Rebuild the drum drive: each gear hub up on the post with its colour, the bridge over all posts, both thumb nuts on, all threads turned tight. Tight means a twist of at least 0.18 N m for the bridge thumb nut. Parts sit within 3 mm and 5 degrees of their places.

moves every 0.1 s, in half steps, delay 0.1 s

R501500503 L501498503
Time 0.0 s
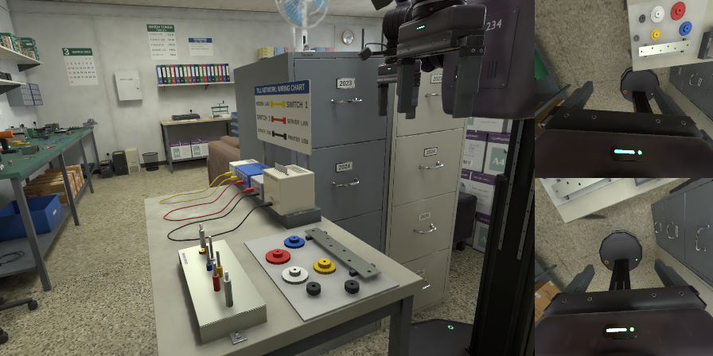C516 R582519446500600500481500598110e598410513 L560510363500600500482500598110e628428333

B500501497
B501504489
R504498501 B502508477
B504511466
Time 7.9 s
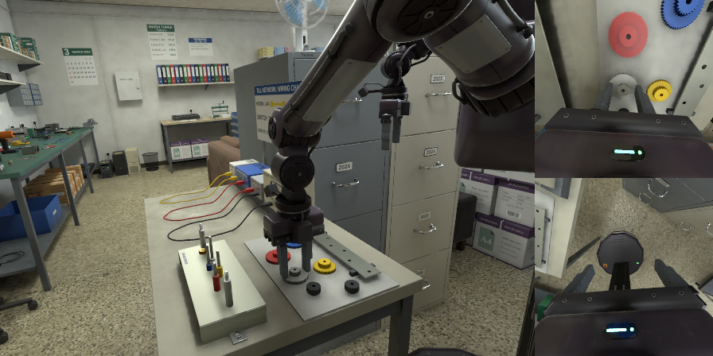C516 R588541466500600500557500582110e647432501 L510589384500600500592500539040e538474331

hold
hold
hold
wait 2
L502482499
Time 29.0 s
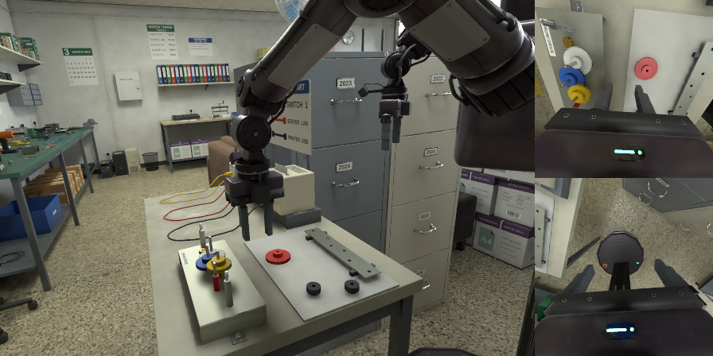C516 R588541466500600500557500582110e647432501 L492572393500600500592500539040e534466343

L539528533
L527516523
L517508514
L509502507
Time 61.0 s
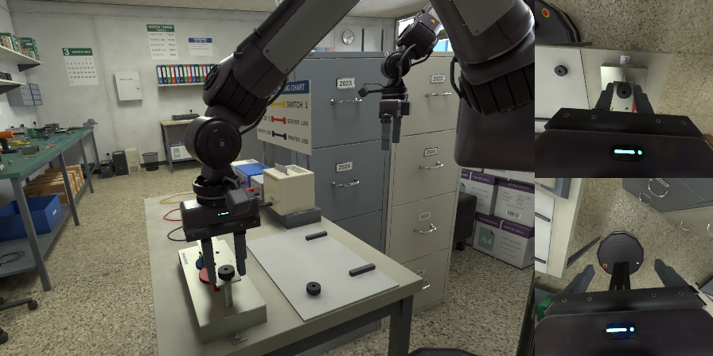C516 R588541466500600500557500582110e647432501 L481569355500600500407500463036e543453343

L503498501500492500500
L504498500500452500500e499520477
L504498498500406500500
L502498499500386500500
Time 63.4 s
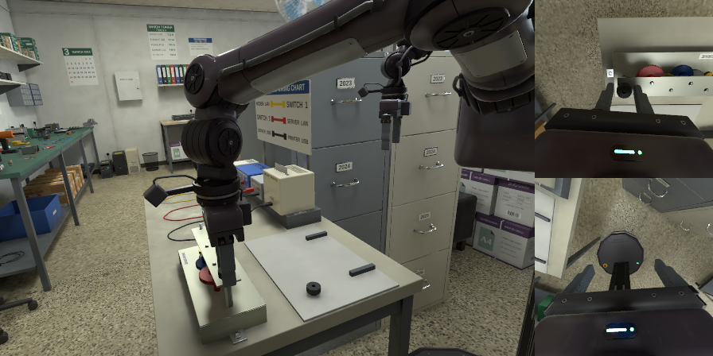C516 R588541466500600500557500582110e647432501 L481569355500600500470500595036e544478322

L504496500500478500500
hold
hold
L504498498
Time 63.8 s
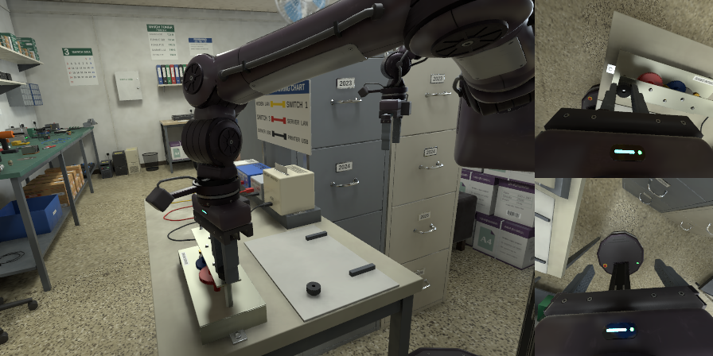C516 R588541466500600500557500582110e647432501 L481569355501600500443500582024e544480322

L504498498501500502500
hold
hold
L504498498500548500500
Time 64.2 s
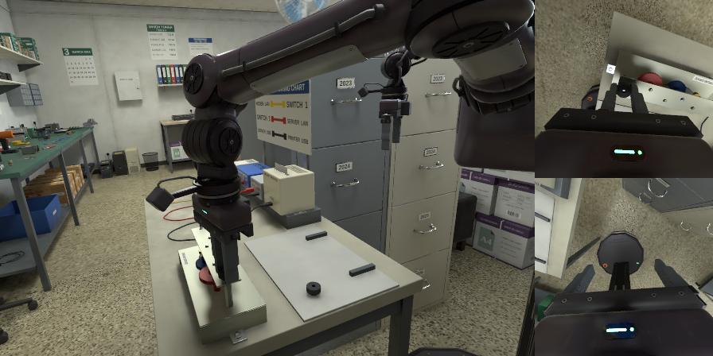C516 R588541466500600500557500582110e647432501 L481569355500600500443500582024e544480322

L504498498500596500500
L504498498500612500500e496468517
L504498498500614500500
L504498498500614500500
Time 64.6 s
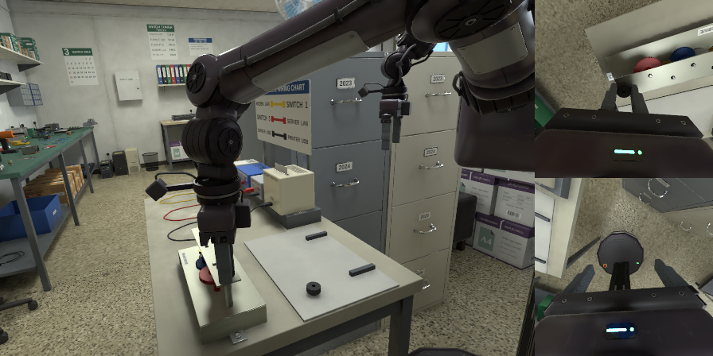C516 R588541466500600500557500582110e647432501 L481569355500600500508500600024e544476323

L504498498500612500500
L504498500500612500500
L504498500500614500500
L504500500500614500500e497464528
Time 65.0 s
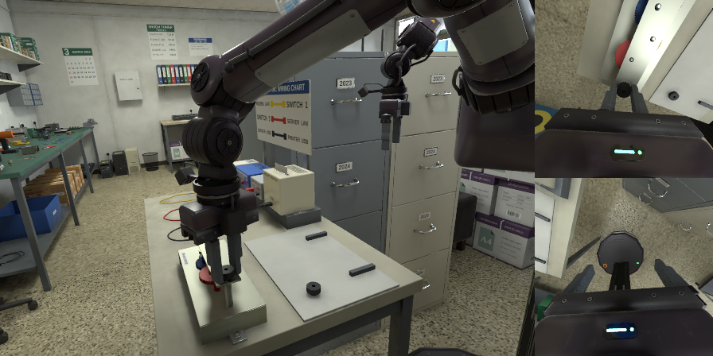C516 R588541466500600500557500582110e647432501 L481569355500600500581500558024e544470326

L504500500500612500500
L504500500500612500500
L504500500500612500500
L504500500500612500500
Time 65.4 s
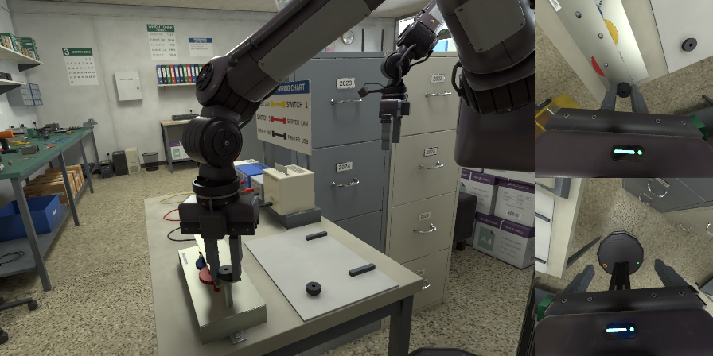C516 R588541466500600500557500582110e647432501 L481569355500600500597500476024e544462332

L504500500500614500500e494468537
L504500500500614500500
L506500499500612500500
L506500499500612500500
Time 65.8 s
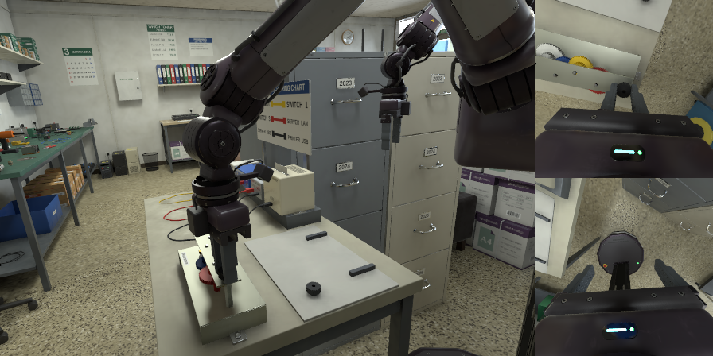C516 R588541466500600500557500582110e647432501 L481569355500600500554500416024e543456339

L506500499500614500500e497492519
L506500499500614500500e497502503
L506500499500612500500e498504501
L506500499500612500500e496504502
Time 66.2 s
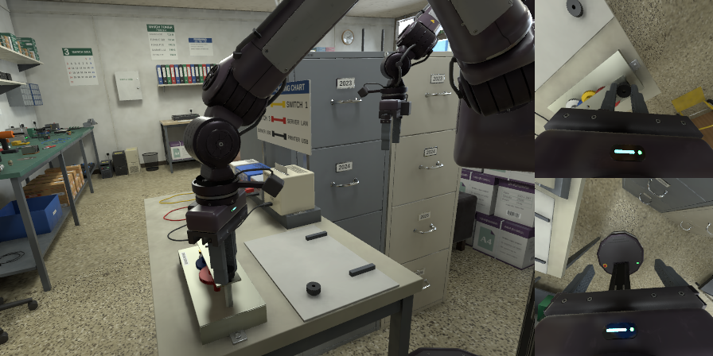C516 R588541466500600500557500582110e647432501 L481569355500600500470500405024e543453343

L506500499500604500512e497506497
L506500498500564500500
L506498498500522500500
hold
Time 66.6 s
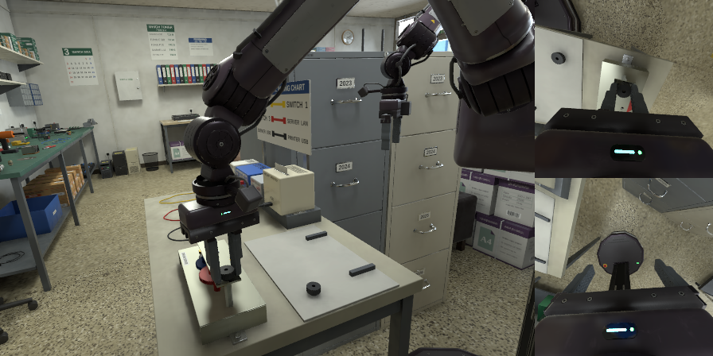C516 R588541466500600500557500582110e647432501 L481569355500600500414500448024e543453343

hold
hold
L501498502501492502500
L501500502500452500500
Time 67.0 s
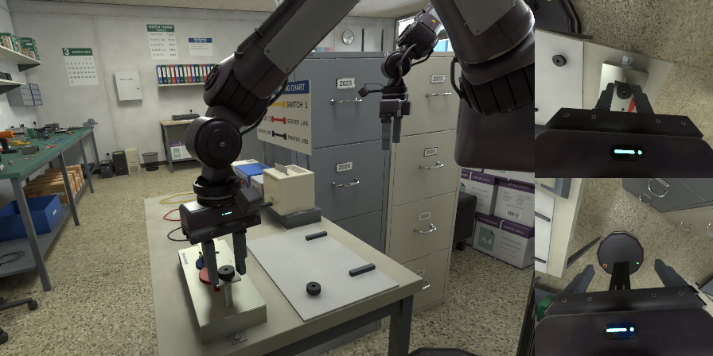C516 R588541465500600500557500582110e647432501 L481569355500600500415500447036e543453343

L503498501500408500500
L503498501500390500500
L503498501500388500500
L504498500498388501500
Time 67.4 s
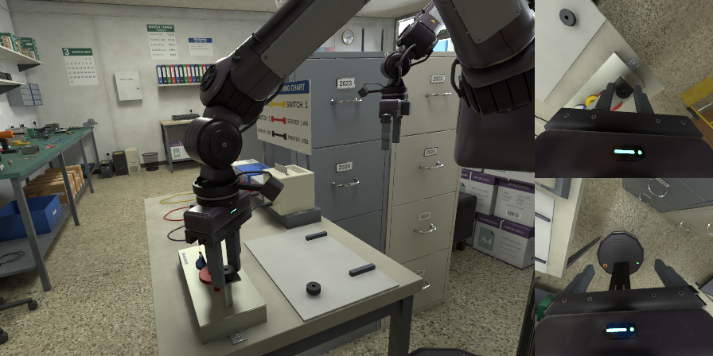C516 R588541465500600500557500582110e647432501 L481570355500600501467501406036e544457337

L503498501498388501500
L503498501500388500500
L504498498500388500500
L504498498500388500500
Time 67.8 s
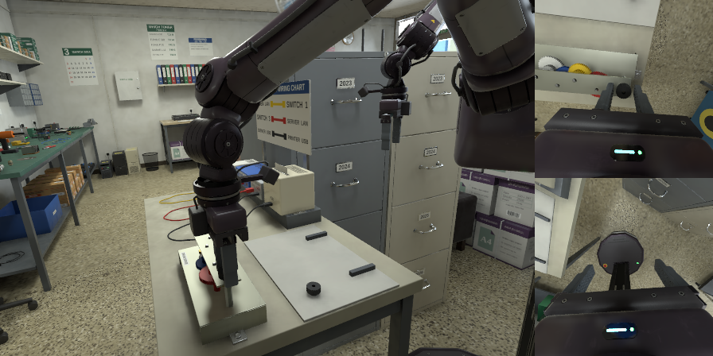C516 R588541466500600500557500582110e647432501 L481570355500600500541500409036e544464330

L503496501500388500500
L503498501500388500500
L504498500500388500500
L504498500499388498500
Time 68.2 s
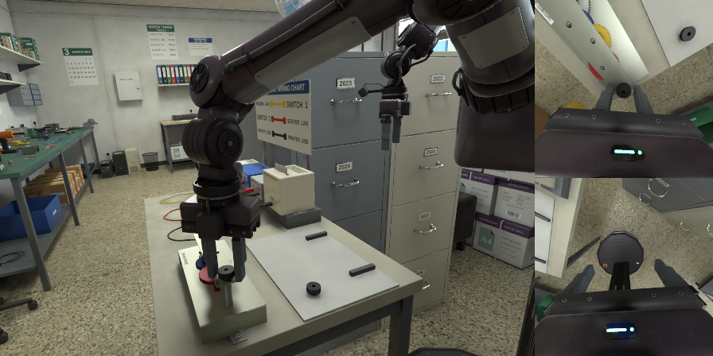C516 R588541466500600500557500582110e647432501 L481570355500600500596500472036e544472325

L503498501500386500500e494512501
L504498498500388500500e496504502
L504496500500388500500e497500503
L504498500500388500500e497500503
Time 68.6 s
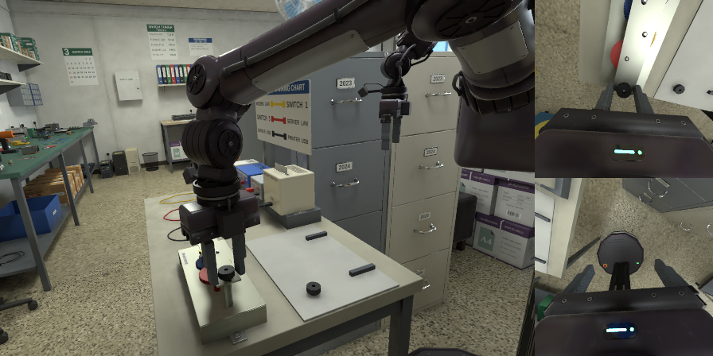C516 R588541466500600500557500582110e647432501 L481570355500600500577500564036e544476323

L504498500500388500500e496494506
L503498501500388500500
L503498501500388500500e496504502
L504498498500386500500e498502501
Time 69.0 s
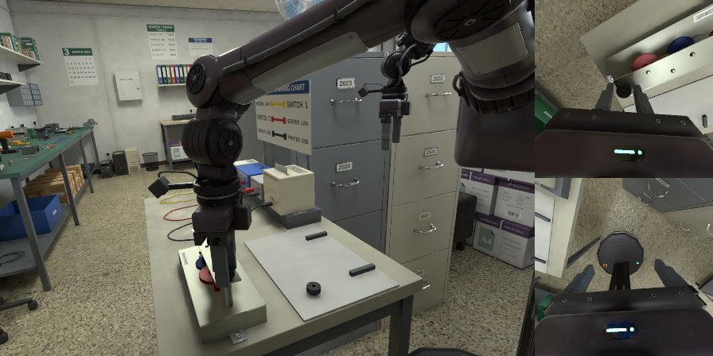C516 R588541466500600500557500582110e647432501 L481570355500600500502500600036e544476323

L504496500500396500464
L504498500500436500500
L504498498500478500500
hold
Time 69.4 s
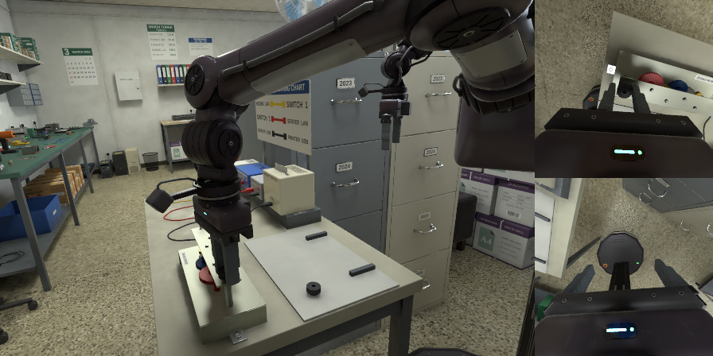C516 R588541466500600500557500582110e647432501 L481570355500600500445500583029e544478322

hold
hold
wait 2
L504496498501548502500
L504496498501598502500
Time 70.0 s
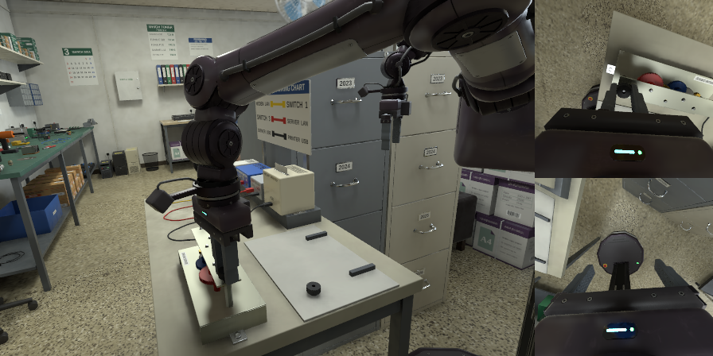C516 R588541466500600500557500582110e647432501 L481570355500600500448500585024e544478322

L504496498500614500500e497466519
L504496498500614500500
L504496498500614500500
L504496498500616500500
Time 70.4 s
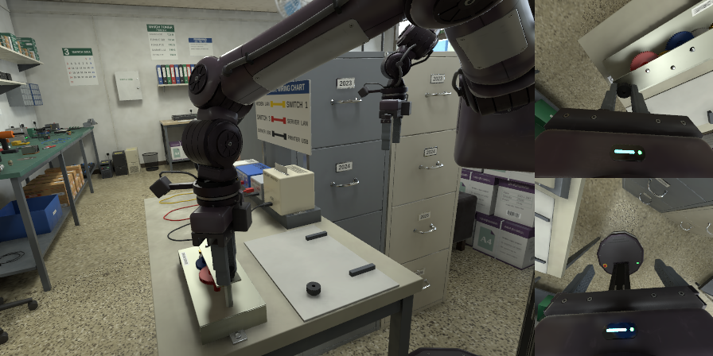C516 R588541466500600500557500582110e647432501 L481570355500600500519500598024e544473325

L504496498501614502500e498464525
L504496500500614500500
L504496500500614500500
L504496500500614500500
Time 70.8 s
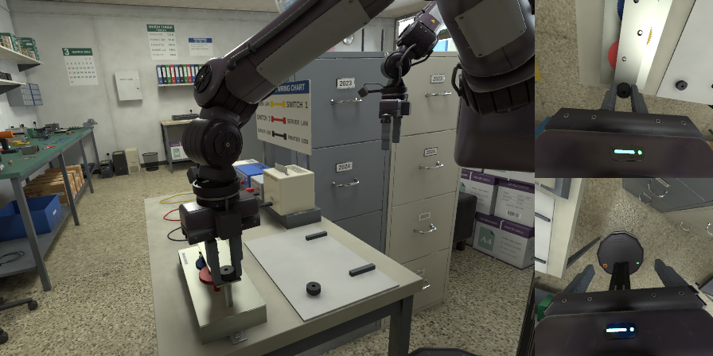C516 R588541466500600500557500582110e647432501 L481570355500600500588500548024e544465330

L504496500500614500500
L504496500500612500500
L504496500501614502500e495468539
L504498500501614502500
